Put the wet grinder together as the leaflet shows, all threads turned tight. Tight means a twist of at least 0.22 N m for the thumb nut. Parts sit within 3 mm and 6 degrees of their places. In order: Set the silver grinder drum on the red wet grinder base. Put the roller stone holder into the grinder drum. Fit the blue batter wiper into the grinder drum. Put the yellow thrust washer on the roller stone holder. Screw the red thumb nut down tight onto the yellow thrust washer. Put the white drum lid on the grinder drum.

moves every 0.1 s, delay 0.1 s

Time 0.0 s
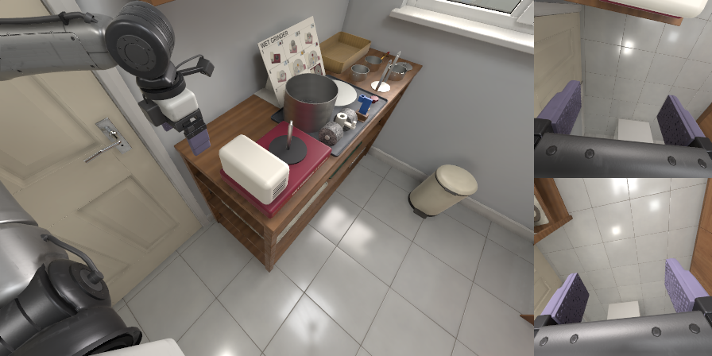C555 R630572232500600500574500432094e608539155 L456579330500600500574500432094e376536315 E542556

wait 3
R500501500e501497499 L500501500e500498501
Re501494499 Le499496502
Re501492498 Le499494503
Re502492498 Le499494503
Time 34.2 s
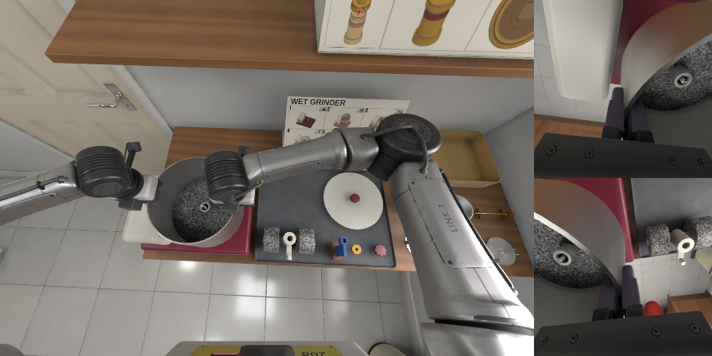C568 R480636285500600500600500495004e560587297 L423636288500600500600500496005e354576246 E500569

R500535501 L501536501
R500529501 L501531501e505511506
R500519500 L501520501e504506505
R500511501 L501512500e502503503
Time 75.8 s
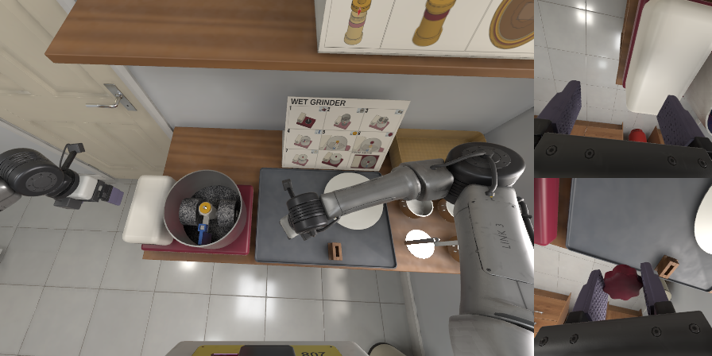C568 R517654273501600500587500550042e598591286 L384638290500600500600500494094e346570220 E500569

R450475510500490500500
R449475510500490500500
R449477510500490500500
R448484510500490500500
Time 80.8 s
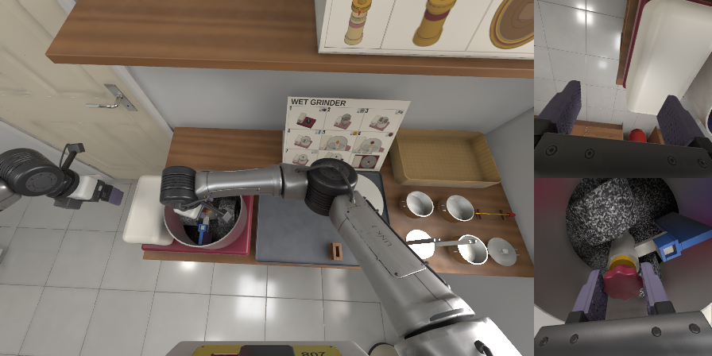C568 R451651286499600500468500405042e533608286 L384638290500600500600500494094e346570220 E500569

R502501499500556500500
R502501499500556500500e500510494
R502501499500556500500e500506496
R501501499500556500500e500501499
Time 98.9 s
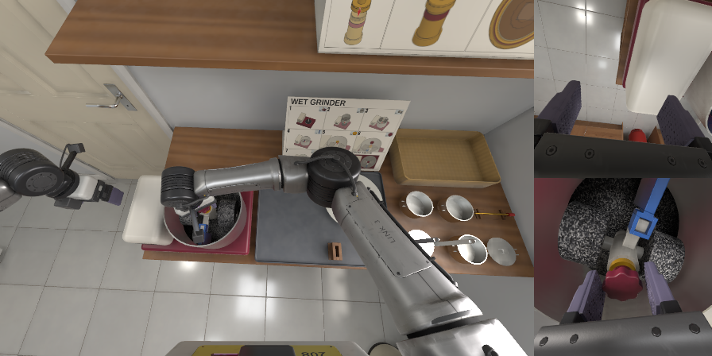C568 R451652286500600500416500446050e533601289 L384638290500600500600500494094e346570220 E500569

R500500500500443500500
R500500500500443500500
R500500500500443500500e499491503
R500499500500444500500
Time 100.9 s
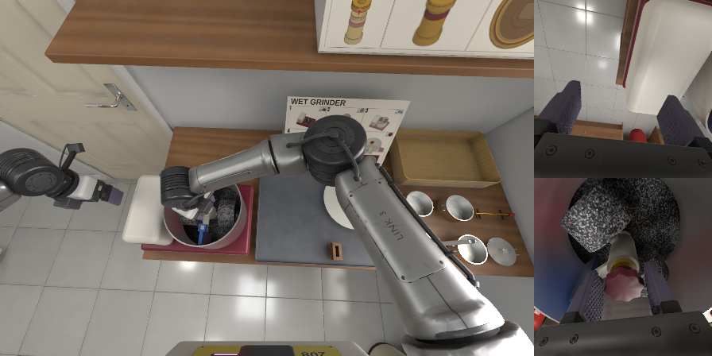C568 R451652286500600500549500587050e529582294 L384638290500600500600500494094e346570220 E500569

R500500500500500500460
R500500500500500500460
hold
R500500500500501500460
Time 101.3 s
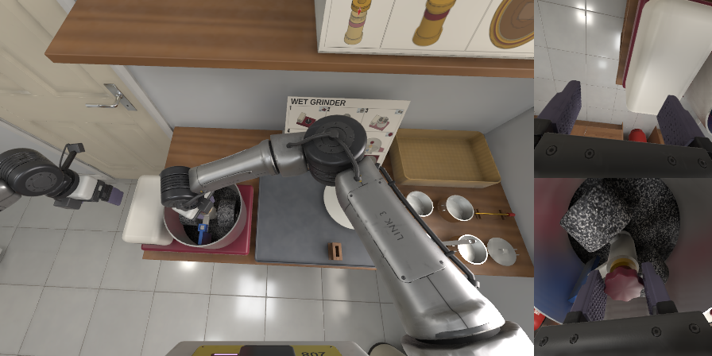C568 R451652286500600500549500587043e529582294 L384638290500600500600500494094e346570220 E500569

R500500500500500500490
R500500500500504500490
R500500500500522500490
R500500500500543500500
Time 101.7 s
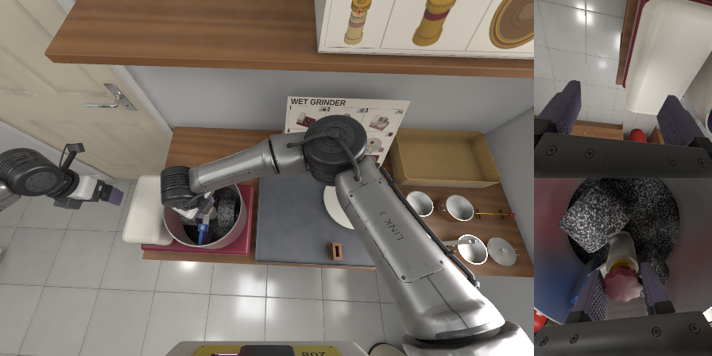C568 R451652286500600500551500586042e529582294 L384638290500600500600500494094e346570220 E500569

R500500500500555500500
R500500500500557500500e504510499
R500500500500557500500
R500500500500557500500
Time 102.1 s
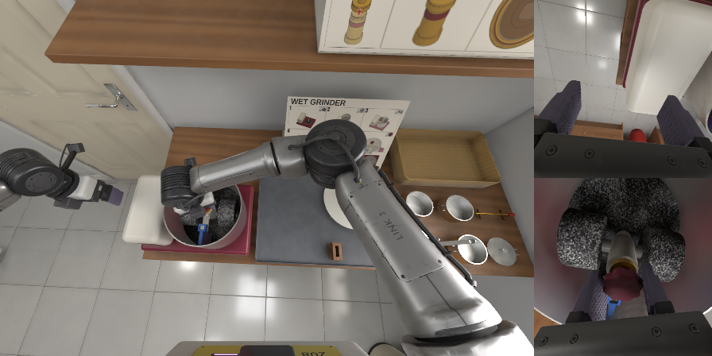C568 R451652286500600500597500525042e530585294 L384638290500600500600500494094e346570220 E500569

R500500500500557500500
R500500500500557500500
R500500500500557500500
R500500500500557500500
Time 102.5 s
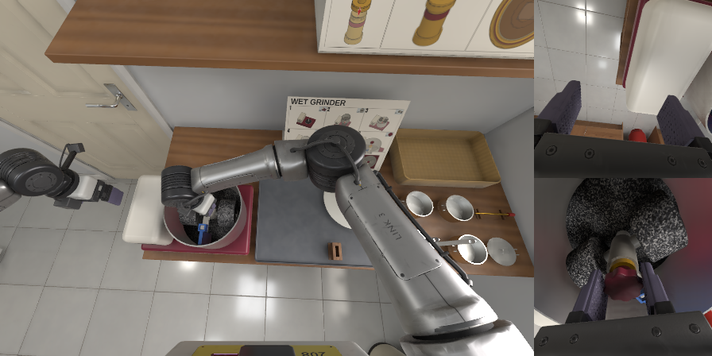C568 R451652286500600500585500447042e531588293 L384638290500600500600500494094e346570220 E500569

R500500500500557500500
R500500500500557500500
R500500500500557500500e503513497
R500500500500557500500
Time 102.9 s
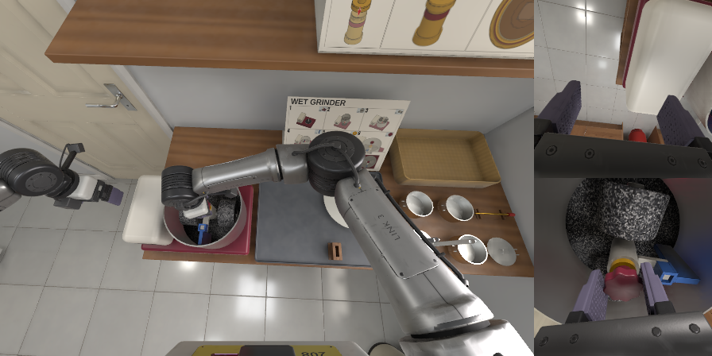C568 R451652286500600500521500402042e531592292 L384638290500600500600500494094e346570220 E500569

R500500500500557500500
R500500500500557500500
R500500500500556500500
R500500500500557500500
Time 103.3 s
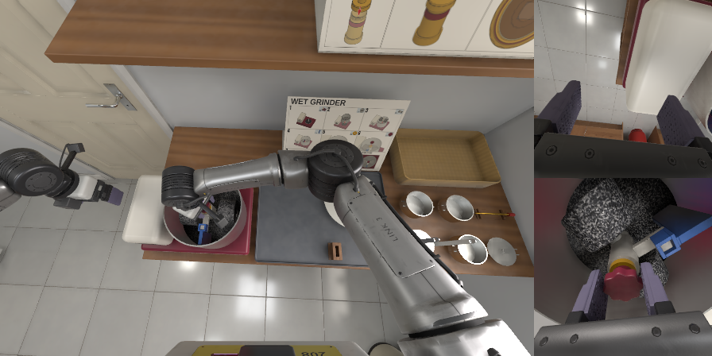C568 R451652286500600500444500417042e532597291 L384638290500600500600500494094e346570220 E500569

R500500500500557500500
R500500500500557500500e500517493
R500500500500557500500
R500500500500557500500
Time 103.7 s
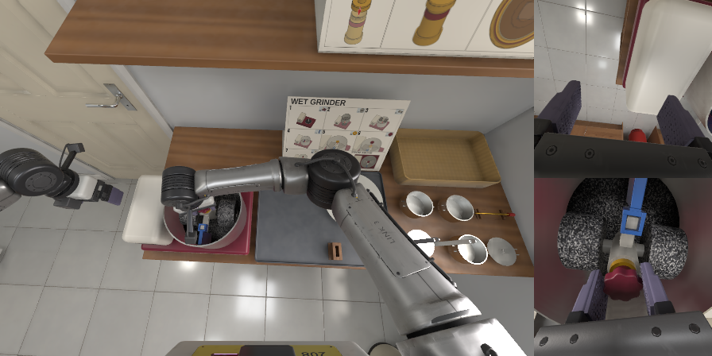C568 R451652286500600500402500482042e533603289 L384638290500600500600500494094e346570220 E500569

R500500500500557500500
R500500500500557500500
R500500500500557500500
R500500500500553500500
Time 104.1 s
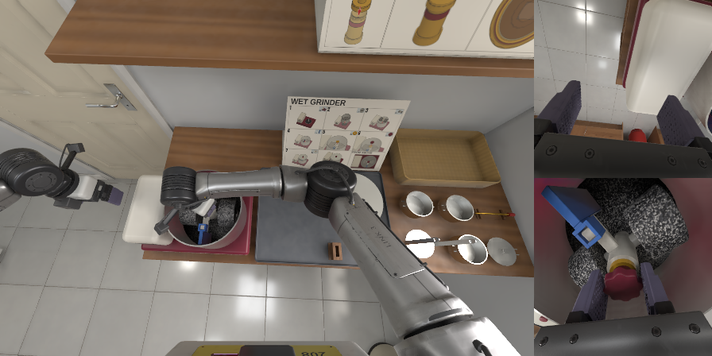C568 R451652286500600500414500550042e533609286 L384638290500600500600500494094e346570220 E500569

R500500500500534500500
R500500500500514500500
hold
hold
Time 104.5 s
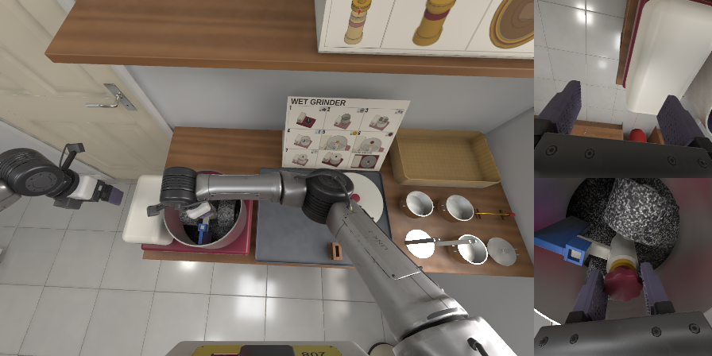C568 R451652286500600500449500586042e532614283 L384638290500600500600500494094e346570220 E500569

R500500500500500500510
R500500500500500500508
hold
hold
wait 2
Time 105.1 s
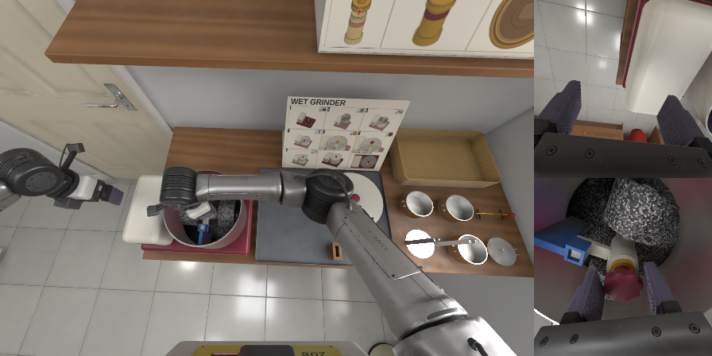C568 R451652286500600500449500586050e532614283 L384638290500600500600500494094e346570220 E500569

R500500500500496500500
R500500500500478500500
R500500500500457500500
R500499500500446500500
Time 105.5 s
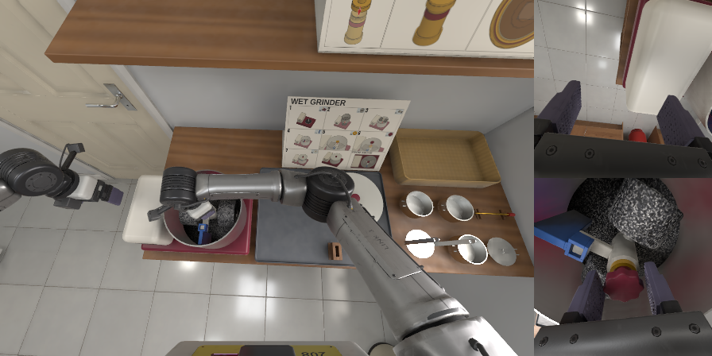C568 R451652286500600500439500580050e532613284 L384638290500600500600500494094e346570220 E500569

R500499500500443500500
R500500500500443500500
R500500500500443500500
R500500500500443500500
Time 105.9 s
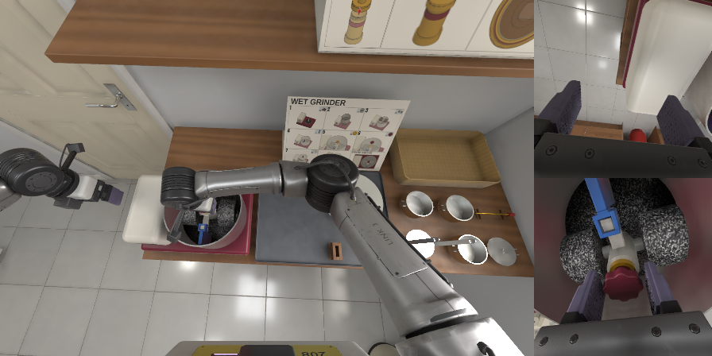C568 R451652286500600500400500504050e533605288 L384638290500600500600500494094e346570220 E500569

R500500500500443500500
R500500500500444500500
R500500500500444500500
R500500500500443500500
